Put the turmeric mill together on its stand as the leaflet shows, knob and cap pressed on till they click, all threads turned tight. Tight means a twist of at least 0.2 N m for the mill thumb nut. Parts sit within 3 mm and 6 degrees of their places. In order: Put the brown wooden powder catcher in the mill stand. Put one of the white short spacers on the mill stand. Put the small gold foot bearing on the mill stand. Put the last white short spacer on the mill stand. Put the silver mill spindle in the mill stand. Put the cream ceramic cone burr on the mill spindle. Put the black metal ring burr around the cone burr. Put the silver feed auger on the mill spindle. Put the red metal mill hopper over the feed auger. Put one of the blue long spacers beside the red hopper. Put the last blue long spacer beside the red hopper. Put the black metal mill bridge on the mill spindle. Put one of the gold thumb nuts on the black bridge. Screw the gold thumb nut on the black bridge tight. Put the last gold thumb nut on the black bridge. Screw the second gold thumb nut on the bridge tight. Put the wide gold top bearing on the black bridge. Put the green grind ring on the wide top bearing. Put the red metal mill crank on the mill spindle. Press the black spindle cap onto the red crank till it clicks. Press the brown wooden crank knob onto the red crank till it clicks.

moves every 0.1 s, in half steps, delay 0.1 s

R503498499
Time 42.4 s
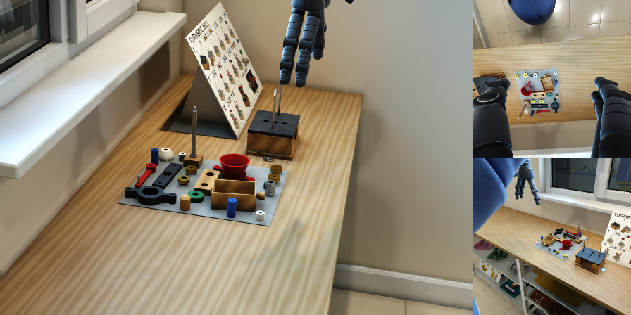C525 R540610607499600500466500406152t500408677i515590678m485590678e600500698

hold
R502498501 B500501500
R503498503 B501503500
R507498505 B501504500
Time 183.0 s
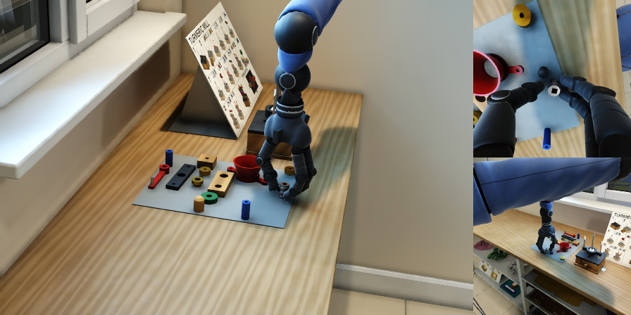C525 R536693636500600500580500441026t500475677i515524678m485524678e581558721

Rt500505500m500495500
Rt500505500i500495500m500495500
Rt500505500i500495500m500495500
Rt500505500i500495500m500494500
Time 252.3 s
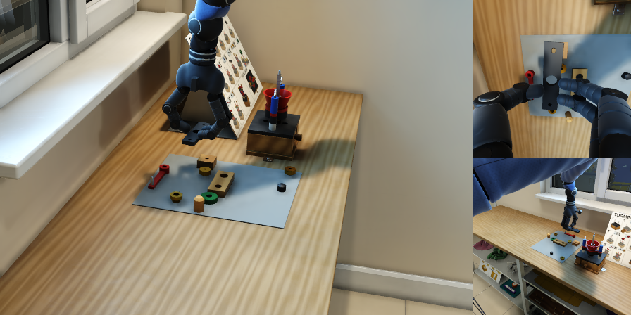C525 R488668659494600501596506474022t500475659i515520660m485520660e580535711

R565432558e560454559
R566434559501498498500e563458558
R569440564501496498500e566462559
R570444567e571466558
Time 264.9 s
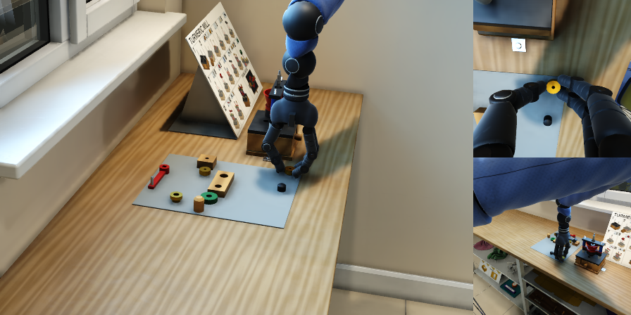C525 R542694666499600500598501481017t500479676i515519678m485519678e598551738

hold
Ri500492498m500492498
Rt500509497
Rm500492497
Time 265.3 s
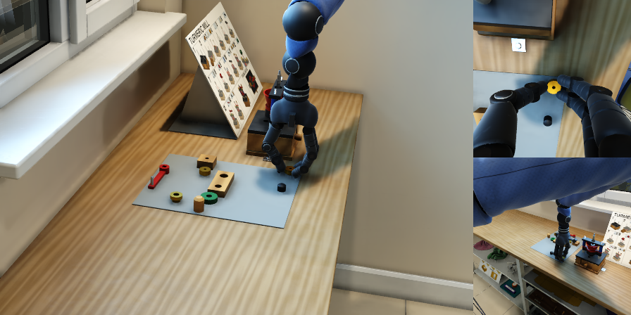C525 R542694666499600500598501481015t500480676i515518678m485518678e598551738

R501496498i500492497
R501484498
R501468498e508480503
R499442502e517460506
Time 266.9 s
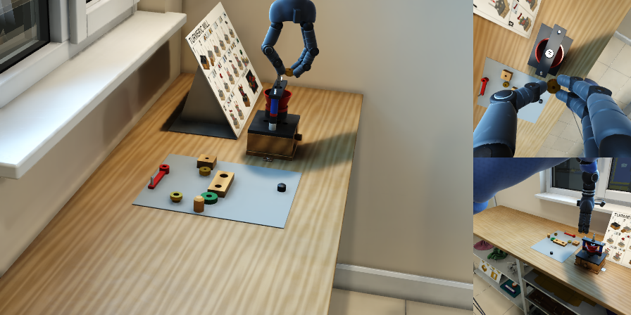C525 R538639699501600500597499524015t500480676i515518678m485518677e628516747

R490504590503464497500
R492522584503466497500
R493530569503472499500e505528516
R496532541502484501500e501544522
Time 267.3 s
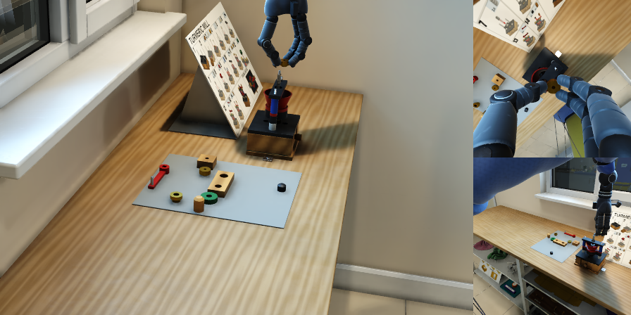C525 R536643717503600501588497547015t500480676i515518678m485518677e630519750

R500526513e496542518
R502514501e495522507
hold
hold
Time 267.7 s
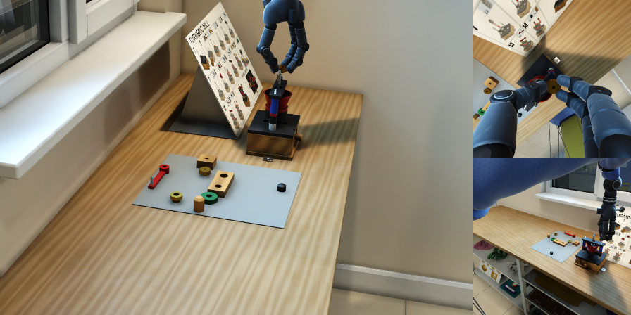C525 R536648719503600502587497549015t500480676i515518678m485518677e630523752

hold
hold
hold
R501498496
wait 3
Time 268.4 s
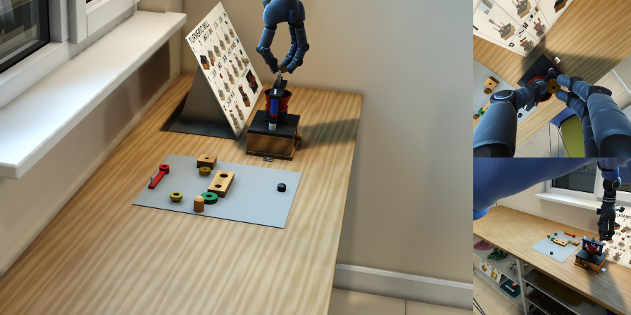C525 R536648719503600502587497548015t500480676i515518678m485518677e630523752

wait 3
R503504499
R503510499
R503512497
R501510496
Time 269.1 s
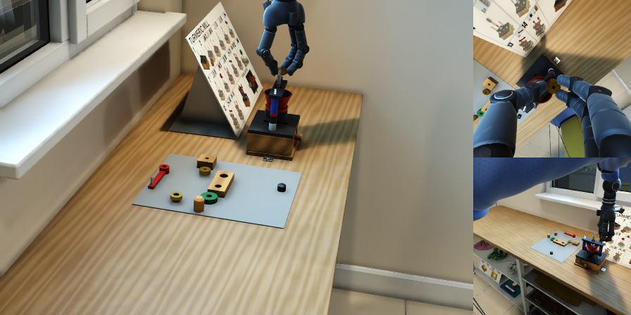C525 R536650719503600502587497548015t500480676i515518678m485518677e630525752

R501508496
R501506498
R503504499
hold
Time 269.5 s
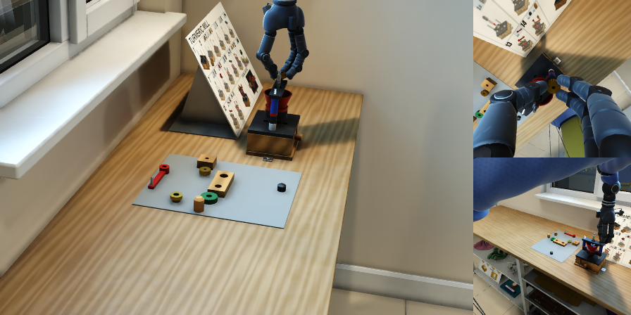C525 R536652719503600502587497548015t500480676i515518678m485518677e629526753

hold
hold
R501500496
R501502496
R501502498
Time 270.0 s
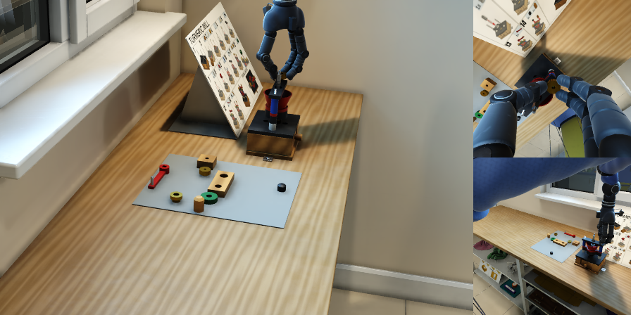C525 R536653719503600502587497548015t500480676i515518678m485518677e629526753

R501500498500506500500
R503500499502540501500
R502500501502578501500e501524511
R502500501504598501500
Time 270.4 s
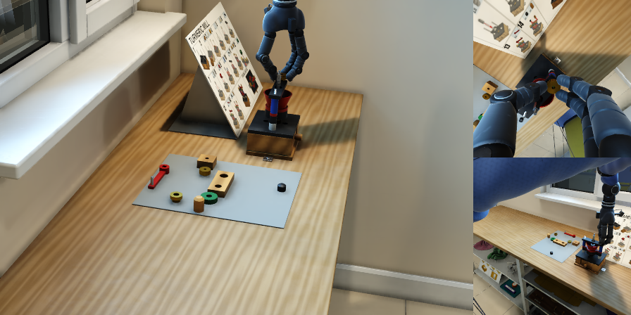C525 R536653719503600502595497530015t500480676i515518677m485517677e629529754

R502500501504598501500e501526511
R503500499502568501500
R503500499502528501500
Rt500510496i500493498m500494499
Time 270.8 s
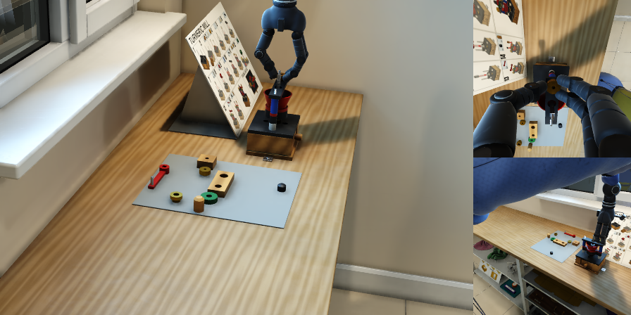C525 R536653720503600501596498474015t500480676i515518677m485517677e630532755

hold
Rt500509497i500494498m500495499
Rt500504499i500497499m500498499
Rt500499500i500501500m500500499
Rt500498500i500502500m500502500
Rt500497500i500503500m500503500
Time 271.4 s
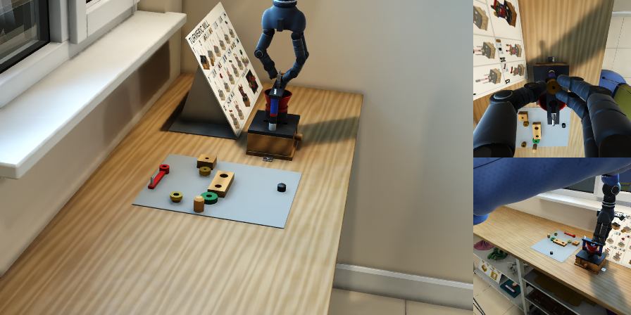C525 R536653720502600502596498473018t500478676i515519678m485519677e630532755

Rt500496500i500504500m500504500
R501496498t500495500i500506500m500507500
hold
hold
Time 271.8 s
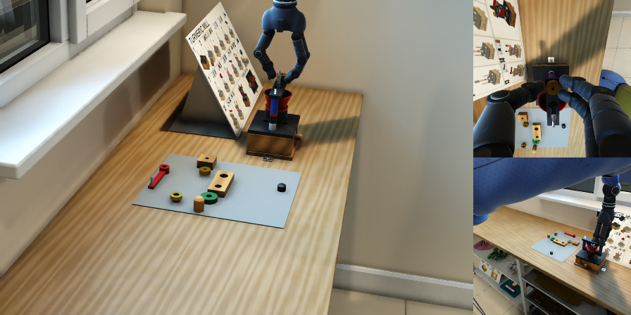C525 R536653720503600502596498473029t500473676i515524678m485525677e630532755

Ri500502500
hold
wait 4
R508498490497502503500
R514498484495502507500
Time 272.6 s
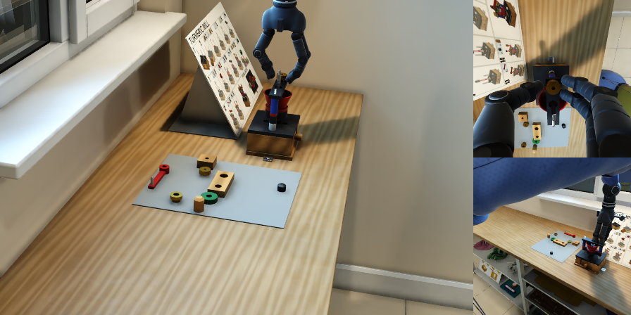C525 R537653719502600501596499473031t500472676i515526678m485526677e631532756

R520496490
R523496502
R528498516t500502500
R530498529t500505499
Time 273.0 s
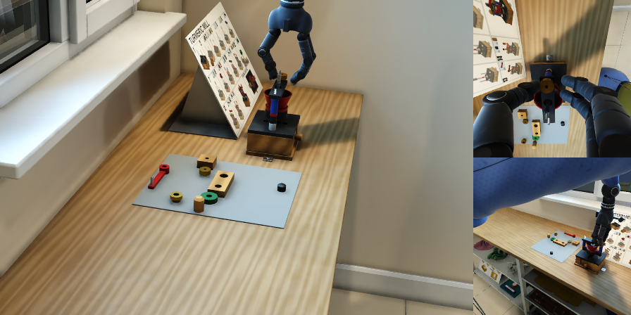C525 R540653720499600500596501472039t500465678i515526678m485526677e637533759

R495498539t500509499m500500501e503506503
R452498534t500510498e462502482
R444498496t500504499e447502475
R464498458t500499500e457500479
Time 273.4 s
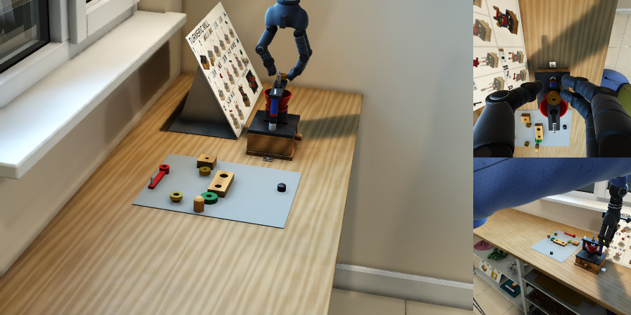C525 R535653725500600499596500472034t500474676i515526678m485534680e633533757

R484496444m500492498e470498483
R501496449m500488497
R532496456499502502500m500491497
R557498469i500493499m500496499
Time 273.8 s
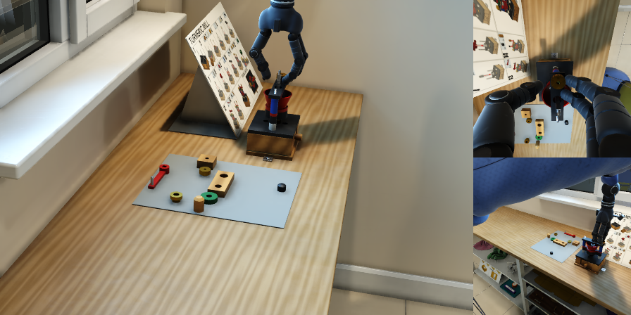C525 R535653715500600500596500472032t500472677i515529678m485525677e630532756

R544496502i500497500m500501500
R512496532i500499500m500503501
R514498545t500505499
R525498545t500508498e531502515
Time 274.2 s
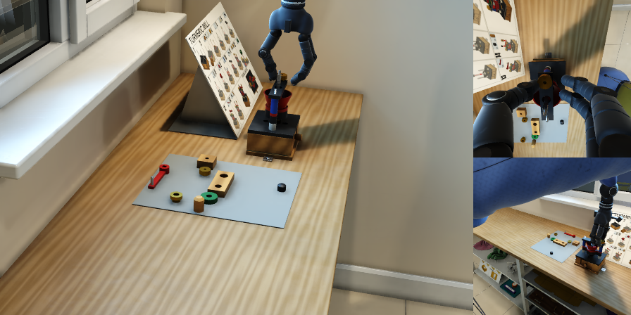C525 R540653719499600499596501472039t500464678i515526678m485526678e637533759

R496498543t500511498
R453496532t500511497
R442498495t500503499
R461498459t500498500
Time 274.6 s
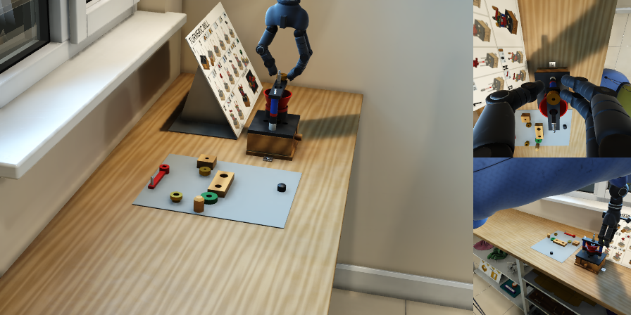C525 R535653725500600499596500472032t500475675i515526678m485534679e633533758

R484496444t500497501m500492499
R502496450m500487498
R532496456m500491498e511500506
R557496469i500493498m500497499e536500519
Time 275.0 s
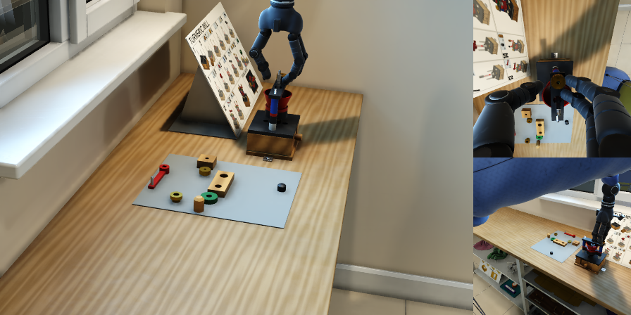C525 R535653715500600500596500472032t500472676i515529678m485525678e630533756

R544496502i500497499m500501500e534504518
R514496532i500499500
R516500546i500500501
R525500545t500508499
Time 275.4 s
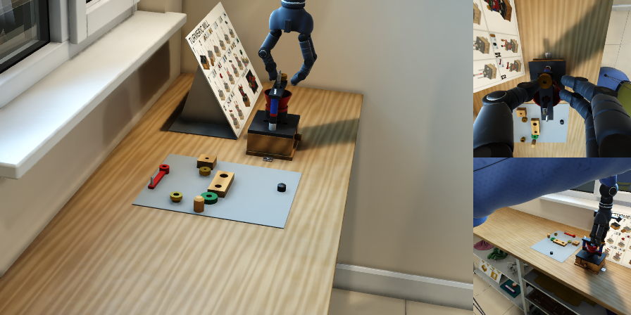C525 R540653719499600500596501472039t500464678i515526678m485525678e637533759

R496498543t500511498m500501500
R452496534t500512498e462502482
R444496496t500503499
R464498458t500499500
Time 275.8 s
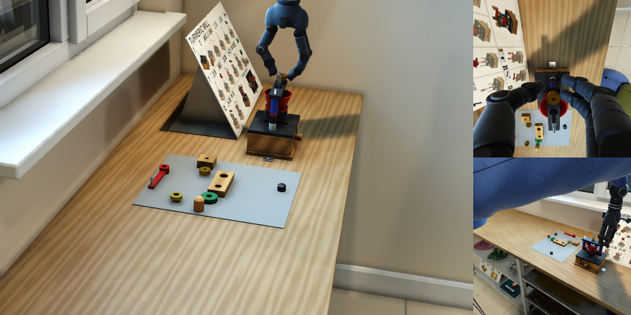C525 R535653725500600499596500472032t500475676i515526678m485533679e633533757

R483496445t500497500m500492499
R500496451m500489498
R532496456
R557498469i500493498m500499500e534502518
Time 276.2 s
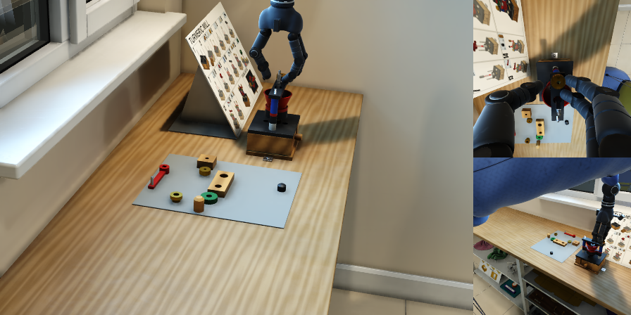C525 R535653715500600500596500472032t500472676i515529679m485525678e631533756

R544498502i500497499
R514496532i500500499
R516498546m500501500
R525500545t500508499i500501500
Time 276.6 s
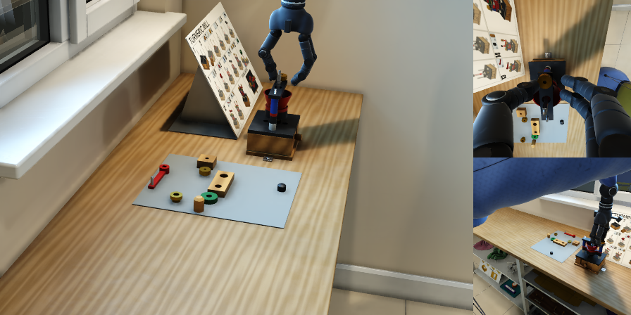C525 R540653719499600500596501472039t500464678i515526678m485526678e637533759

R494498542t500511498
R452496534t500512498e462502482
R444496496t500504499e446496473
R464498458t500499500
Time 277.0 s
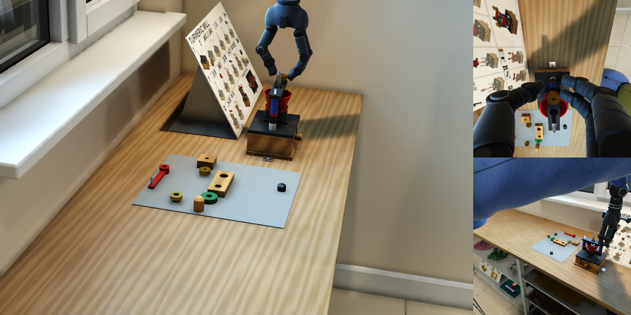C525 R535653725500600499596499472032t500475676i515527678m485534679e633533757

R484496444t500497501m500492499
R501496449m500488498
R531496458i500495499
R557498469t500499500i500493499m500498500
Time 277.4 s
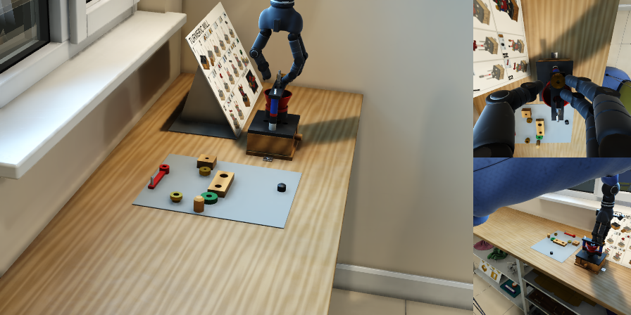C525 R535653715500600500596500472032t500473677i515529678m485525678e630533756

R544496502i500497500m500501500
R514496532i500499500e519502511
R515500548t500504499
R525500545t500508498m500501500
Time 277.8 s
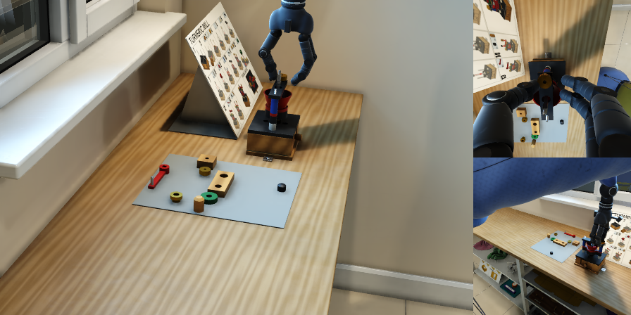C525 R540653719499600500596501472039t500464678i515526678m485526678e637533759

R494498542t500511497
R452496534t500512497
R444496496t500504499
R464498458t500499501e455496476
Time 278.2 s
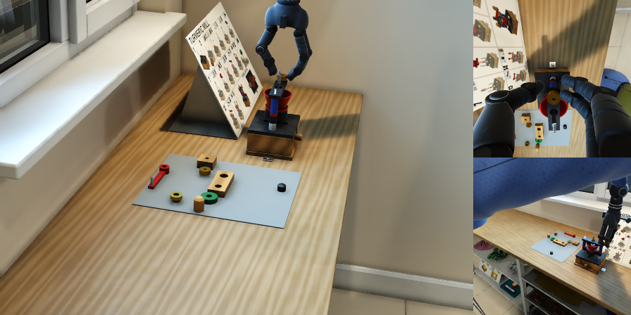C525 R535653725500600499596500472032t500475675i515526678m485533679e633534758

R482496443t500497501m500493499
R501496449m500489498
R531496458m500492498
R557498471i500493498m500498499
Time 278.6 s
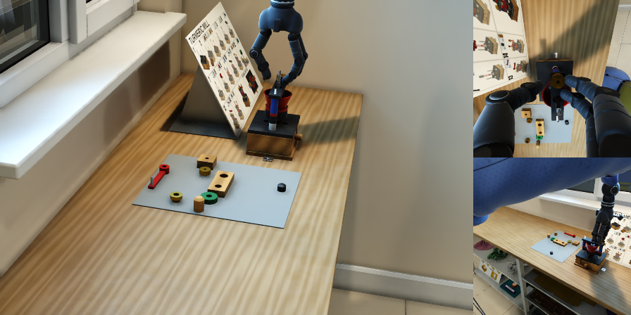C525 R535653715500600500596500472032t500473676i515528678m485526678e631533756

R544496502i500497499m500501500
R514496532i500499500
R516500546e523504512
R525500545t500508498i500501500e529504514
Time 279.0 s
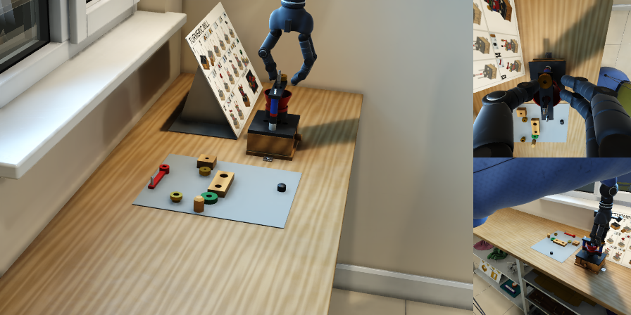C525 R540653719499600500596501472039t500464678i515526678m485526678e637533759

R494498542t500511498e503506503
R452496534t500511497e462504482
R444496496t500503499
R462498457t500499500
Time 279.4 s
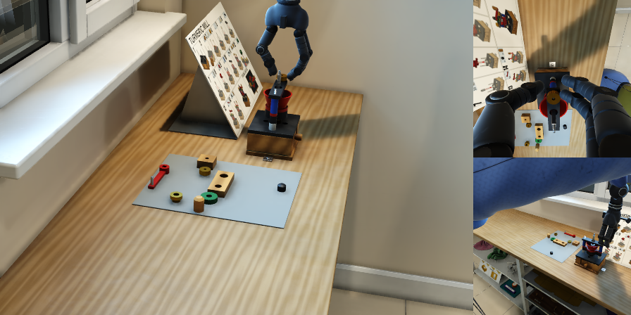C525 R535653725500600499596500472033t500475675i515527678m485533679e633533758

R482496443t500497501m500493499
R497496454m500488498
R512496483i500495500m500491499
R524498510i500492499m500498499
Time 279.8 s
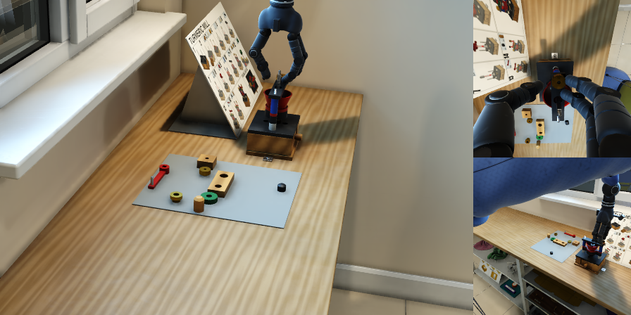C525 R534653717500600500596500472033t500472676i515531679m485525678e630533756

R522498516i500493499m500501500
Ri500498499
hold
Ri500501500
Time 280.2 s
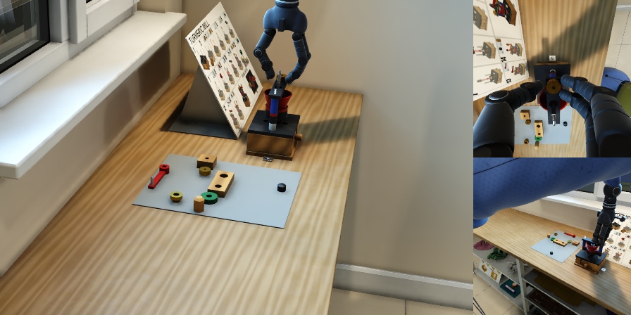C525 R536653720499600499596500472031t500472676i515525678m485526678e633534758

hold
hold
hold
hold
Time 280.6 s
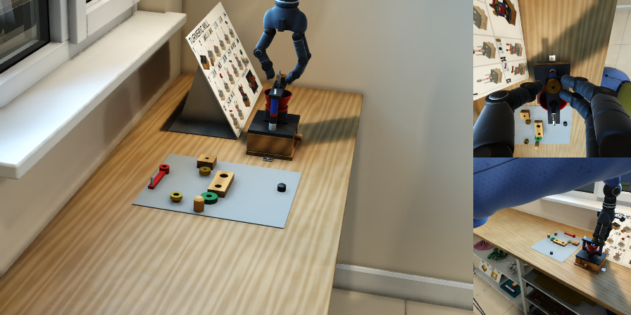C525 R536653720500600499596500472031t500472676i515526678m485526678e633534758

hold
R507496492
R513494486502498501500
R518494489
R521496501e513500506
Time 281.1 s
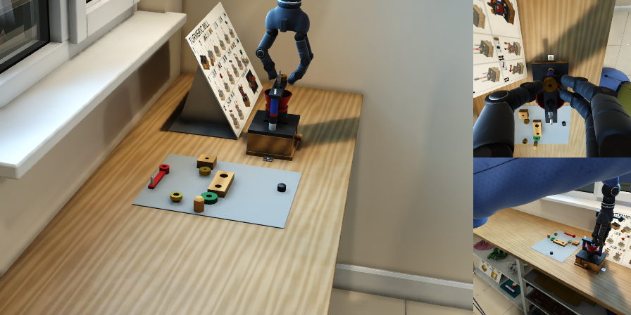C525 R538653718499600500596501472034t500470677i515526678m485526678e634534758

R528498516e525502513
R530498529t500506499e529504514
R494498540t500509498
R452498534t500511498
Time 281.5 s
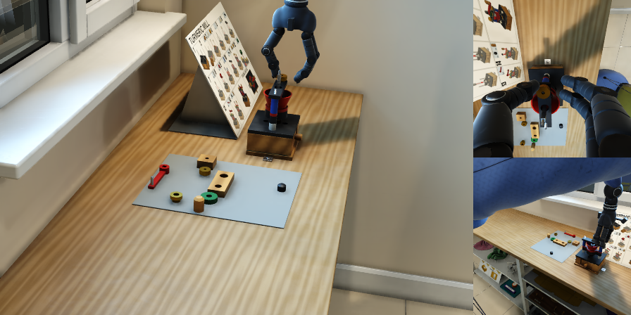C525 R541653724499600500596501473033t500470677i515526678m485526678e638533760

R444498496501500498500t500504499
R464498458t500499500
R481496445
R501496449m500488498e484496490
